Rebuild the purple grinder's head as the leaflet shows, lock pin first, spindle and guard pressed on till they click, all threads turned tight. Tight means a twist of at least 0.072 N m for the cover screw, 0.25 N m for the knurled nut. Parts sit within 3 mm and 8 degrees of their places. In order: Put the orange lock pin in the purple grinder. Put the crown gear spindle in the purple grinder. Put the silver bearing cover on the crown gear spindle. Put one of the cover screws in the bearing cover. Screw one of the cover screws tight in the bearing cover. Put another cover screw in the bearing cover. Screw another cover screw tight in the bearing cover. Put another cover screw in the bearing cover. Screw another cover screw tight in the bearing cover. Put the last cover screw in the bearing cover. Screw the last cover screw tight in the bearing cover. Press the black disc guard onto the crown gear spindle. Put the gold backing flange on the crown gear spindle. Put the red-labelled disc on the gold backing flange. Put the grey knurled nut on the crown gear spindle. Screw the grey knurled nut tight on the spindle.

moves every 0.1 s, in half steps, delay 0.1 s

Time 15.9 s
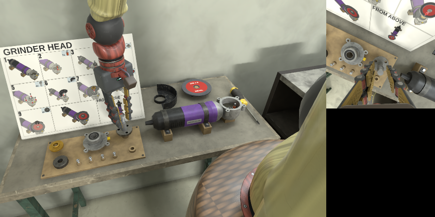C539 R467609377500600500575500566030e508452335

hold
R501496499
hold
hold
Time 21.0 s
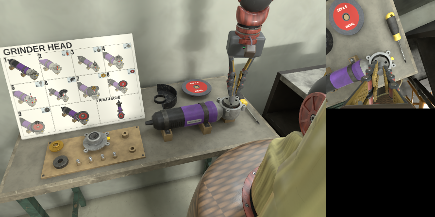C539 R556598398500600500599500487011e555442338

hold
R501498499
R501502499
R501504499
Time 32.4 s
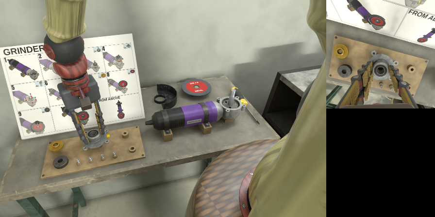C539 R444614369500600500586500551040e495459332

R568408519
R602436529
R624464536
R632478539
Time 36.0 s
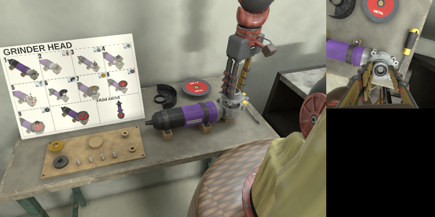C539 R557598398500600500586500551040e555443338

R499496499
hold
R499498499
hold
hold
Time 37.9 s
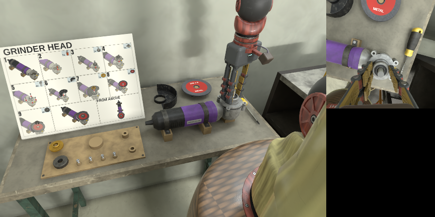C539 R556604398500600500586500551040e555446342

hold
hold
R500496497
hold
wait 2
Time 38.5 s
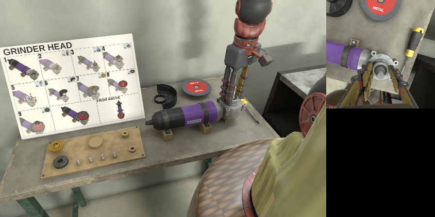C539 R556606398500600500586500551040e555446343

R500498497500500500516
hold
hold
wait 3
R500496500
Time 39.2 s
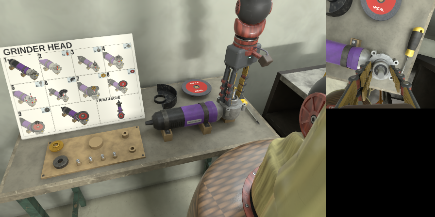C539 R556606398500600500586500551051e555447343

hold
hold
hold
R500474497
R495450494500502500464
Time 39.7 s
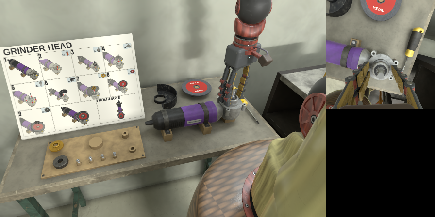C539 R556606398500600500586500551057e555447344

R470434484501510499500
R439440469500520500500
R405464457500528500500
R382492447499536501500
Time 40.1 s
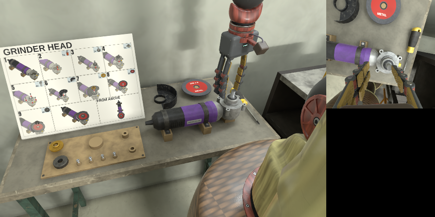C539 R549594395501600501590499543056e552440334

R371510441499540501500
R370514439500540503500
R370512439500540503500
R372512438498540504500
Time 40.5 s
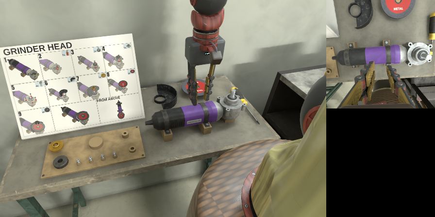C539 R523596384502600501598498518026e542439328

R373512440498540504500
R373514440498540504500
R373514440498540504500
R373514440498542504500
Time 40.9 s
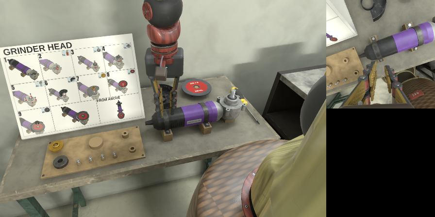C539 R498599373502600501599498490021e530440326

R374514441498542504500
R377522441498540504500
R389540449498538504500
R410560457498536504500
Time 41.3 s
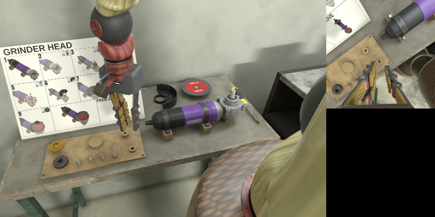C539 R472603362502600501593499463021e516444324

R446566473498528504500
R475556487498518504500
R496532496
hold
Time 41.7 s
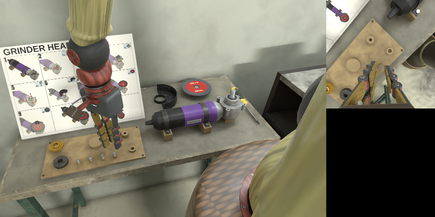C539 R462615357501600500585499448021e503453326

R501498499
R501498499501500501500
hold
R501498499
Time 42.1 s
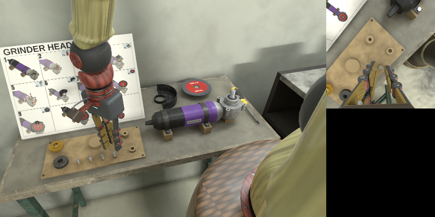C539 R462615357500600500585500448021e503454327

hold
hold
hold
R504496499
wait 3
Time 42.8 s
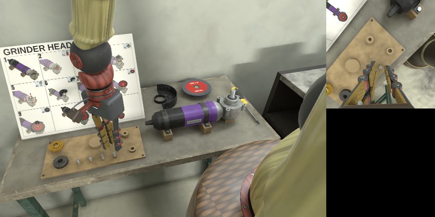C539 R462615357500600500585500448021e503454327

R503512500
R503528500
R504536499
R501528499
R501514499
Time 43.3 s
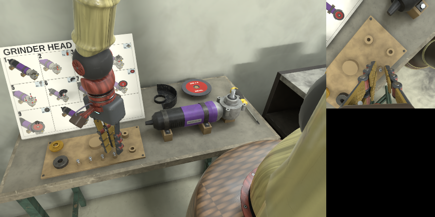C539 R462620357500600500585500448020e500457329

hold
hold
R504496499500500500480
hold
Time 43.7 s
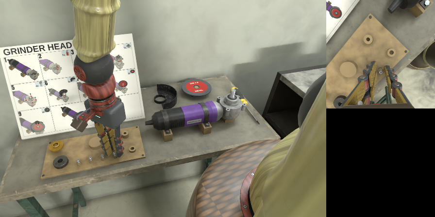C539 R462622357500600500585500448021e499458330

hold
hold
hold
hold
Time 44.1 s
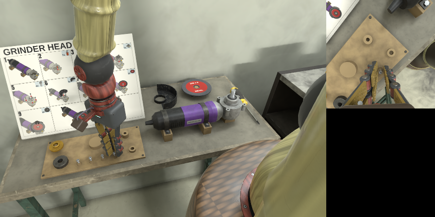C539 R462623357500600500585500448011e499458330

hold
hold
hold
hold
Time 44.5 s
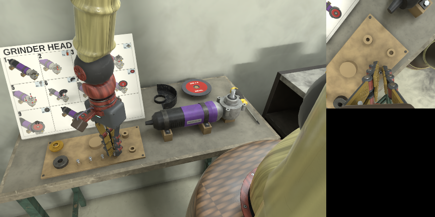C539 R462622357500600500585500448008e499458330

hold
hold
R501472499500502500500
R504444499500504500500
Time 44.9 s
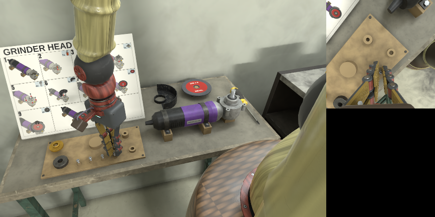C539 R463622357500600500585500448008e499458330

R514408504501514501500
R532394509500524500500
R563400522500532500500
R596426535499534499500
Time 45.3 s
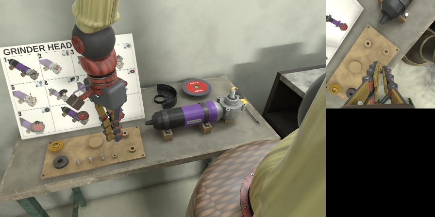C539 R466605358499600501579501438008e509448324

R621456545499534499500
R633476549499534499500
R638486548500534497500
R638488548500536497500
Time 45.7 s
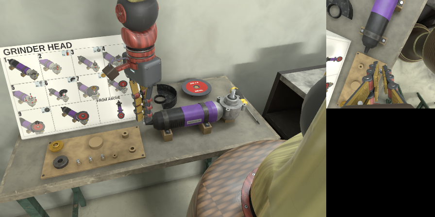C539 R490597367499600500562501422008e525440322

R636486547502536496500
R638486548502534496500
R639486547502534496500
R638488548500534497500
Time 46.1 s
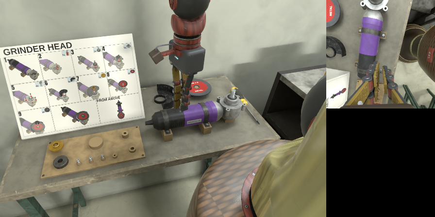C539 R516594376499600500542500409008e538438322

R638488548500536497500
R638486548500536497500
R638488548502534496500
R636494547502534496500
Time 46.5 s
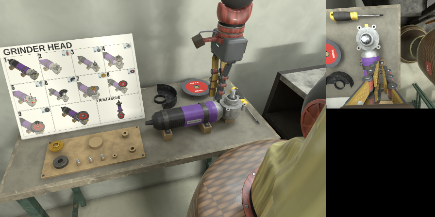C539 R543592385498600500519500402008e548437325

R625516543502532496500
R607536538500530497500
R570552523499524496500
R536550513500516497500
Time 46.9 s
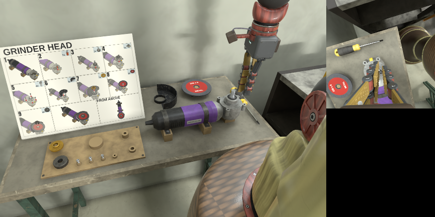C539 R566596393499600500497500400008e558440332

R511534501
hold
R500498497501500499500
hold
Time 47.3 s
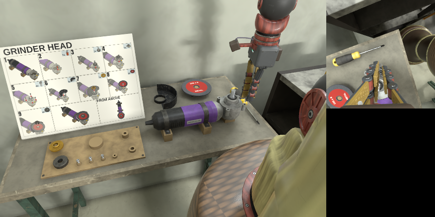C539 R569602394500600500493500400008e560444339

hold
R499500499
R499504499
R500508497
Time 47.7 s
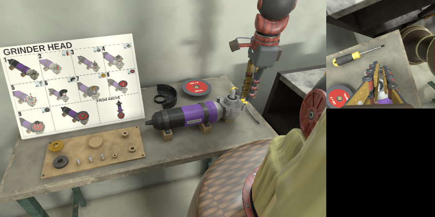C539 R569602394500600500493500400008e560444339

R500508497
R500508497
R500508497
R500508497
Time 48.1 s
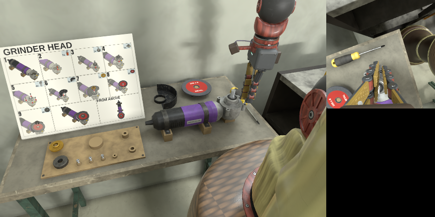C539 R569605395500600500493500400008e560445340

R500508497
R499508499
R499508499
R500510497
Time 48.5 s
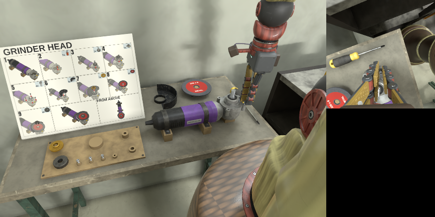C539 R569607394500600500493500400008e561447342

R500508497
R500506497
R500496497
hold
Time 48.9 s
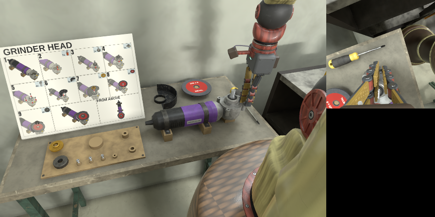C539 R569608395500600500493500400007e561448343

hold
hold
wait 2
R502498496500520500500
R500498494500542500500
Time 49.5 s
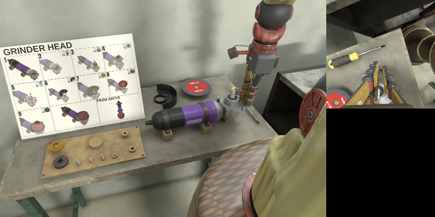C539 R569608395500600500493500400007e561447343

R500500494500552500500
R500500494500550500510
R499500496500532500508
R500500497500514500500
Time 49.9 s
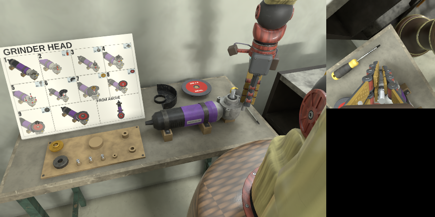C539 R568608394500600500463500407007e561447343

hold
hold
R500500497
hold
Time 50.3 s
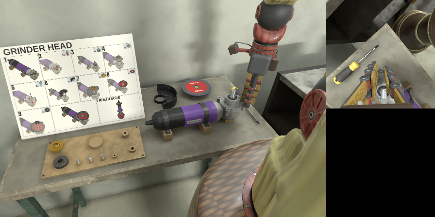C539 R568608394500600500457500410015e561447343

hold
R494498484
R492496473
R506496468
R524498467
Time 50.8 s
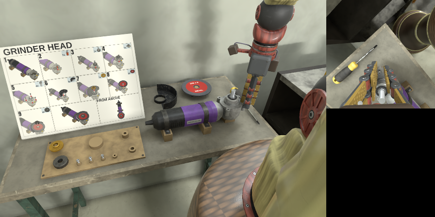C539 R568608393500600501457501410018e560447341

R532496485
R524494508
R494494529
R464498529
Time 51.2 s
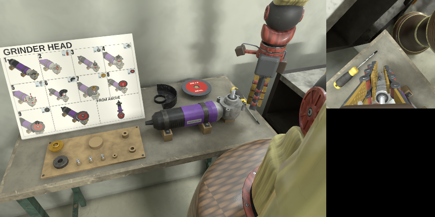C539 R573607391499600501457500410016e563447341

R458502498
R471500467
R502500458
R532498463
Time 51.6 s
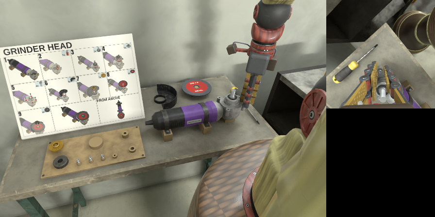C539 R567608393500600500457500409017e560447342

R541496482
R526494508
R493494528
R466498528499500499500
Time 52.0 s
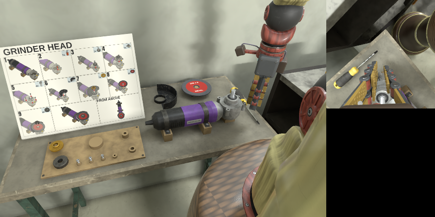C539 R573607391499600501457500410016e563447341

R458500498
R472500469
R502500458
R533498462
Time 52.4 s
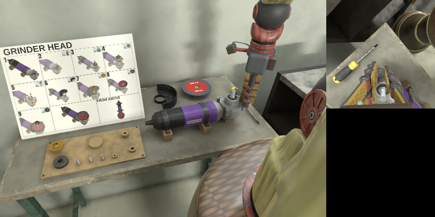C539 R567608393501600500457500410017e560447342

R541498482
R528496507
R494494527
R466496528
